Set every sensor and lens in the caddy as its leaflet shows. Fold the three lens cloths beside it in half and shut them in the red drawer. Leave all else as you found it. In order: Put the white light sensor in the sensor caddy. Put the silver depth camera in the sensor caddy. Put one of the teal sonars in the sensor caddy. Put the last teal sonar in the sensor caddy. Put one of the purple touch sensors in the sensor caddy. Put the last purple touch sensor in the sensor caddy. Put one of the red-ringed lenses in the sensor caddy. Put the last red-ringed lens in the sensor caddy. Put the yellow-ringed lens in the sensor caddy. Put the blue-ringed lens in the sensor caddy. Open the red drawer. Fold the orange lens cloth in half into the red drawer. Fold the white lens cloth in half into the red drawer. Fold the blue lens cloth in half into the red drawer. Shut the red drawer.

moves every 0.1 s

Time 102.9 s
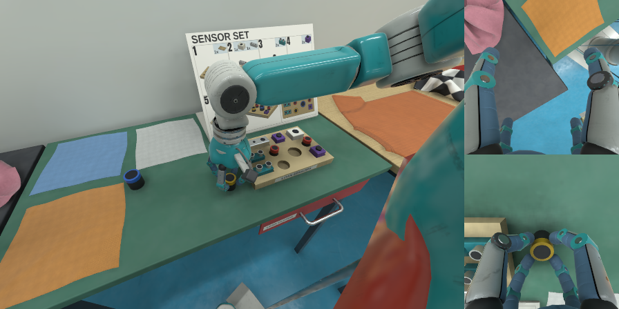C544 R498581317501600501408501539031t500479623i522500624m500523623r478500624e569518329 L391522261500600500586500551126t500573623i573500623m500427623r427500623e377462190 E458544

Rt500506500i494500500m500495500r506500500
Rt500501499i499500499r501500499
Rt500505497i492500496m500493497r508500496
Rt500510495i486500493m500487494r514500493
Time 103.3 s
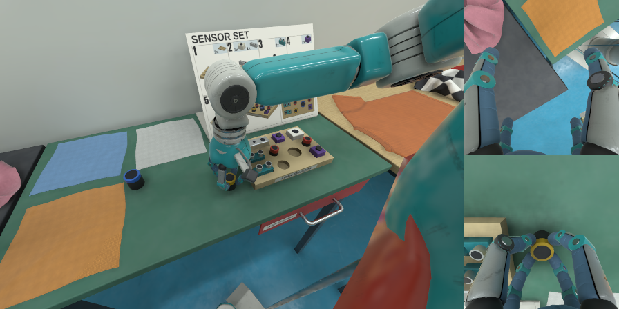C544 R498581317501600501408501539027t500481624i520500624m500521624r480500624e569518329 L391522261500600500586500551126t500573623i573500623m500427623r427500623e377462190 E458544

Rt500513494i482500491m500483491r518500491
hold
hold
R500493499
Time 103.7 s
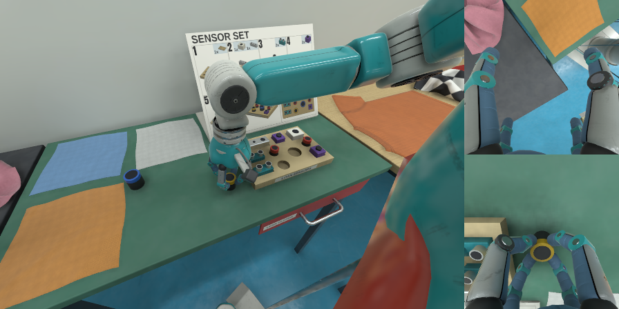C544 R498581317501600501408501539024t500482623i519500623m500520623r481500623e569518329 L391522261500600500586500551126t500573623i573500623m500427623r427500623e377462190 E458544

R500486499
R501475500
R504466501e503485511
R514467505
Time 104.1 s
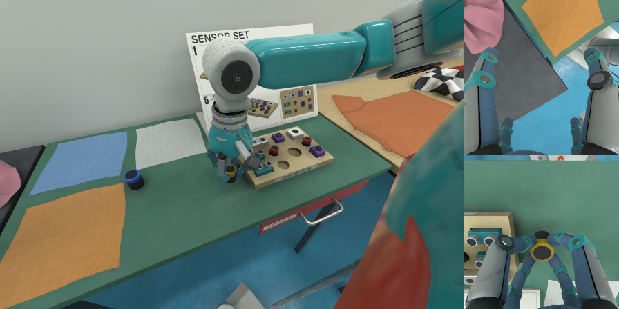C544 R499572317501600501408500539024t500482623i519500623m500520623r481500623e569514332 L391522261500600500586500551126t500573623i573500623m500427623r427500623e377462190 E458544

R525475509
R534486511
R538495513
R538499514
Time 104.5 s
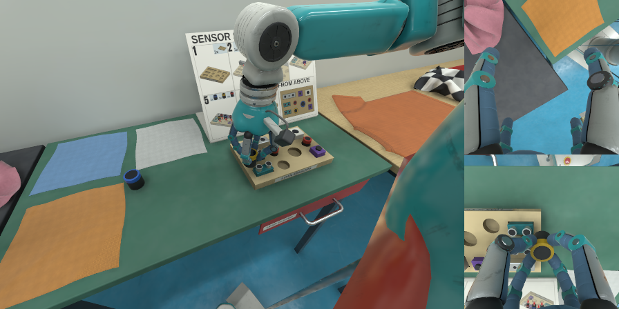C544 R512565322501600501408500539024t500482623i519500623m500520623r481500623e583505334 L391522261500600500586500551126t500573623i573500623m500427623r427500623e377462190 E458544

R539499514
R539499514
R537502513
R528513510
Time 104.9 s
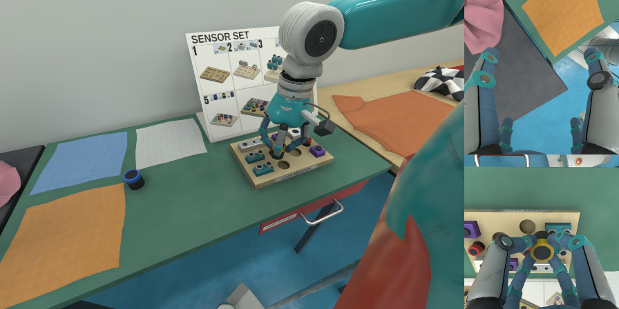C544 R527565328501600501408500539024t500482623i519500623m500520623r481500623e599495331 L391522261500600500586500551126t500573623i573500623m500427623r427500623e377462190 E458544

R518523506
R508523503
R502516501
R500507499
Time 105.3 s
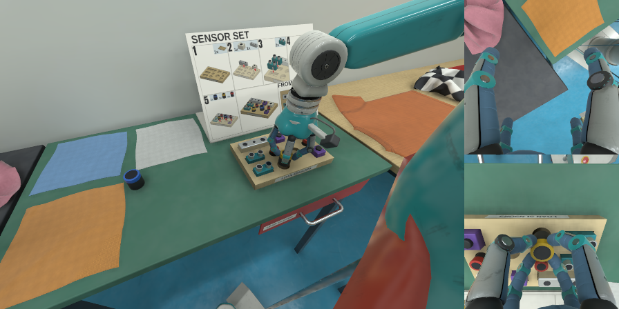C544 R533575330501600501408500539024t500482623i519500623m500520623r481500623e601497329 L391522261500600500586500551126t500573623i573500623m500427623r427500623e377462190 E458544

R501501499501500500500
hold
hold
R500499500
R500500500
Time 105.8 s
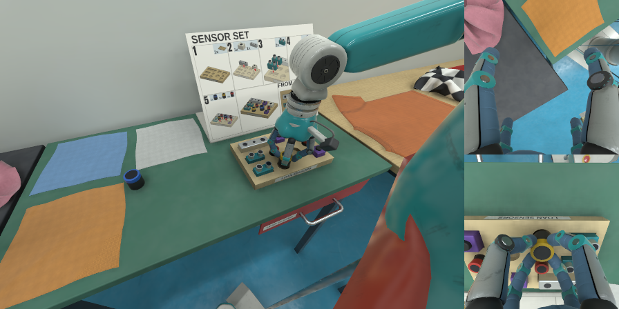C544 R533576330501600501408500539024t500482623i519500623m500520623r481500623e601497328 L391522261500600500586500551126t500573623i573500623m500427623r427500623e377462190 E458544

R500502500
R500503499
R500504499
R500504500
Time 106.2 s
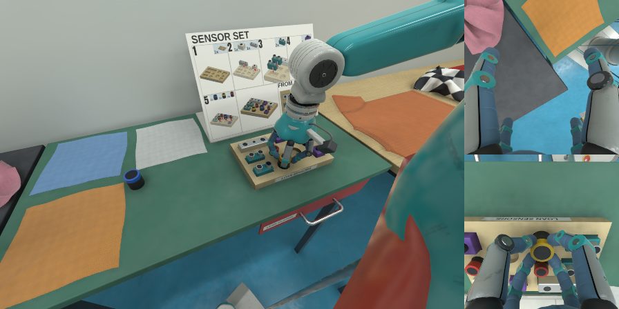C544 R533577330501600501408500539024t500482623i519500623m500520623r481500623e601498328 L391522261500600500586500551126t500573623i573500623m500427623r427500623e377462190 E458544

R501502500
R501501500
hold
hold
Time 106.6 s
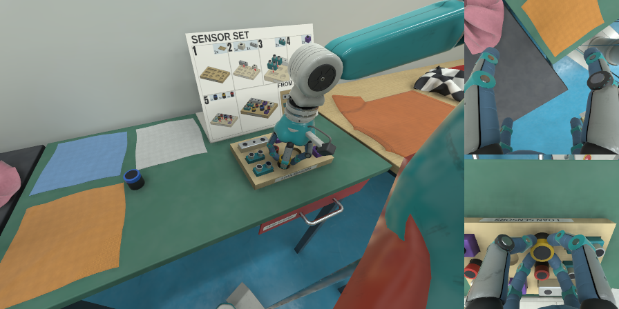C544 R533579330501600501408500539024t500482623i519500623m500520623r481500623e601499328 L391522261500600500586500551126t500573623i573500623m500427623r427500623e377462190 E458544

R500498499
hold
Rt500509496i487500495m500487495r513500495
Rt500503499i495500499m500496499r504500499
Rt500499500i501500500m500501500r499500500
Rt500498500i502500500m500502500r498500500
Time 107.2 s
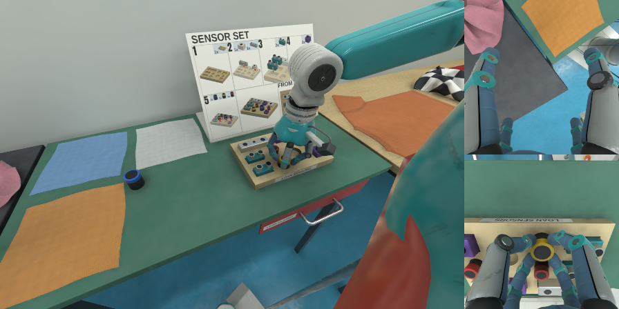C544 R533579330501600501408500539026t500482623i520500624m500521623r480500624e601499328 L391522261500600500586500551126t500573623i573500623m500427623r427500623e377462190 E458544

Rt500497499i503500499m500503499r497500499
Rt500496499i504500499m500504499r496500499
Rt500494500i505500500m500505500r495500500
Rm500503500
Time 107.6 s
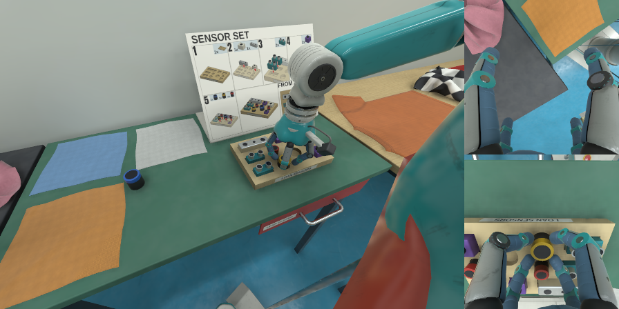C544 R533578330501600501408500539035t500476623i524500623m500525623r476500623e601499328 L391522261500600500586500551126t500573623i573500623m500427623r427500623e377462190 E458544

hold
hold
Ri501500500r499500500
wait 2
R500490500t500493500i506500500m500506500r494500500
R499480499
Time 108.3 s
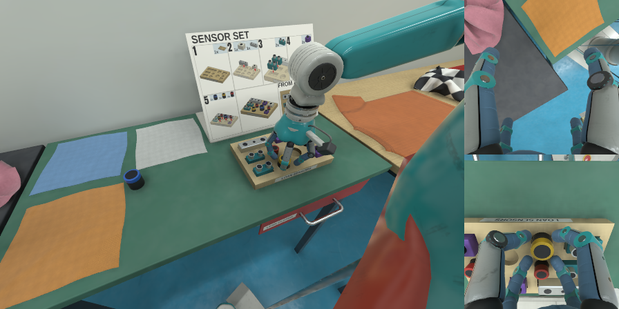C544 R533578330501600501408500539040t500473623i527500623m500527623r473500623e601498328 L391522261500600500586500551126t500573623i573500623m500427623r427500623e377462190 E458544

R491474499t500495500i505500500r495500500
R480475497
R468483496
R460493494
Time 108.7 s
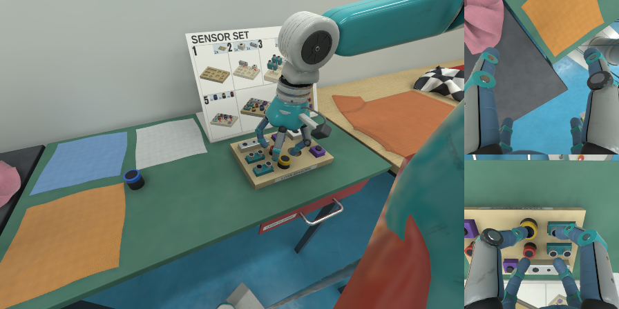C544 R525568329501600501408500539052t500467623i532500623m500532623r468500623e595498332 L391522261500600500586500551126t500573623i573500623m500427623r427500623e377462190 E458544

R458498494
R458499494
R457499494
R457499494
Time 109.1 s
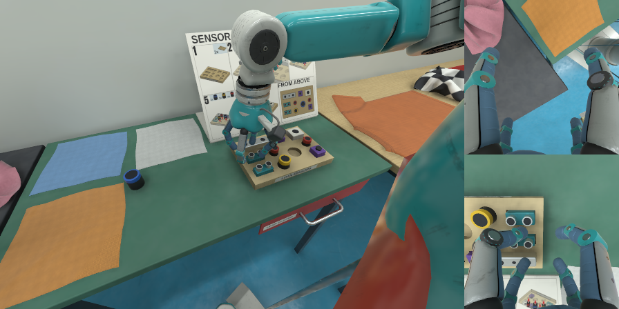C544 R506568327501600501408500539052t500467623i532500623m500532623r468500623e578508334 L391522261500600500586500551126t500573623i573500623m500427623r427500623e377462190 E458544

R457499494
R457499494
R457498494
R457498494
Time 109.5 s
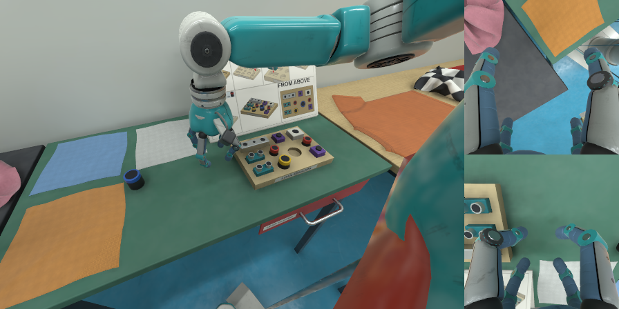C544 R487568324501600501408501539052t500467623i532500623m500532623r468500623e559512334 L391522261500600500586500551126t500573623i573500623m500427623r427500623e377462190 E458544

R457499494
R458499494
R458498494
R457498494
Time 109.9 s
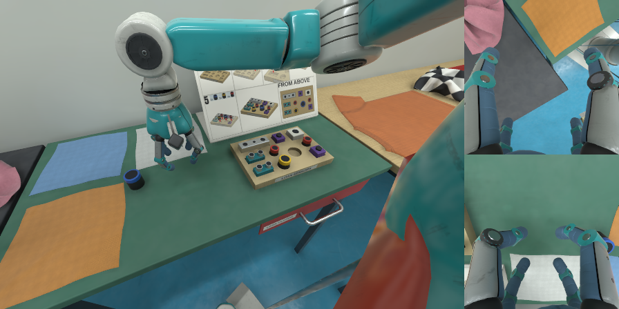C544 R468568322501600501408501539052t500467623i532500623m500532623r468500623e540513330 L391522261500600500586500551126t500573623i573500623m500427623r427500623e377462190 E458544

R457498494
R457498494
R457499494
R460500495
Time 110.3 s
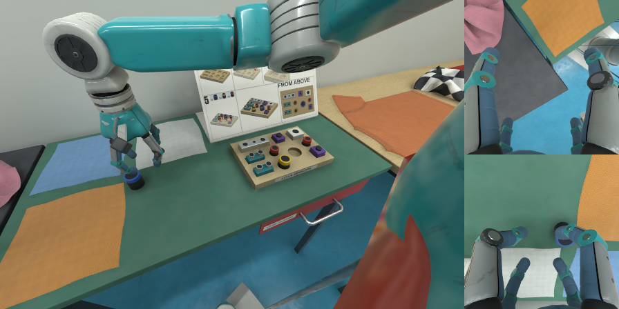C544 R452568319501600501408501539052t500467623i532500623m500532623r468500623e521510323 L391522261500600500586500551126t500573623i573500623m500427623r427500623e377462190 E458544

R471504496
R484509497
R494507499
hold
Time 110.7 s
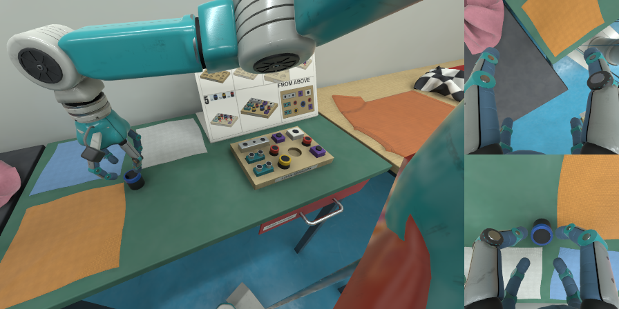C544 R441571318501600501408501539052t500467623i533500623m500532623r468500623e512508318 L391522261500600500586500551126t500573623i573500623m500427623r427500623e377462190 E458544

hold
hold
R501501499
R501504499
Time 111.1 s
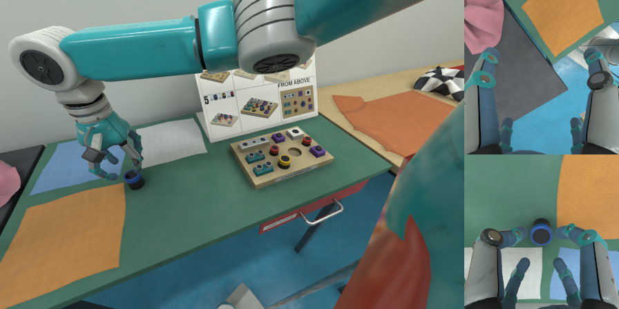C544 R440571318501600501408500539052t500467623i533500623m500532623r468500623e512508318 L391522261500600500586500551126t500573623i573500623m500427623r427500623e377462190 E458544

R501509498
R502512498501500500500
R501514498
R500514499
